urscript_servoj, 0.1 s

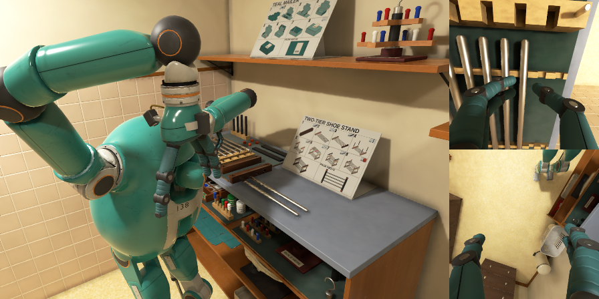R joints -9 145 40 83 -40 99 114, 401 -308 1252, 0 0 -100, -1 100 0, 126, tips 0 -75 146, 12 74 147, -12 74 147. L joints 79 95 134 93 79 74 77, -169 654 914, 1 0 -100, -47 -88 0, 26, tips 0 22 145, 12 -21 146, -12 -21 146. Torso joints 467. Base. Camera 679 -652 1485, -48 80 -36, 87 50 -4
servoj([-0.1525, 2.5391, 0.6934, 1.4410, -0.6909, 1.7300, 1.9913]) # right
rq_move(0) # right
set_thumb([0.000, -0.075, 0.146]) # right
set_index([0.012, 0.074, 0.147]) # right
set_middle([-0.012, 0.074, 0.147]) # right
servoj([1.3731, 1.6593, 2.3332, 1.6281, 1.3782, 1.2830, 1.3499]) # left
rq_move(203) # left
set_thumb([0.000, 0.022, 0.145]) # left
set_index([0.012, -0.021, 0.146]) # left
set_middle([-0.012, -0.021, 0.146]) # left
set_torso([0.467])
set_base([0.000, 0.000, 0.0000])

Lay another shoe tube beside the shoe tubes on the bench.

servoj([-0.1568, 2.5401, 0.6928, 1.4421, -0.6902, 1.7272, 1.9907]) # right
servoj([1.4735, 1.8189, 2.3578, 1.4832, 1.2288, 1.1723, 1.4164]) # left
rq_move(202) # left
set_thumb([0.000, 0.021, 0.145]) # left
set_base([0.000, 0.000, 0.0004])
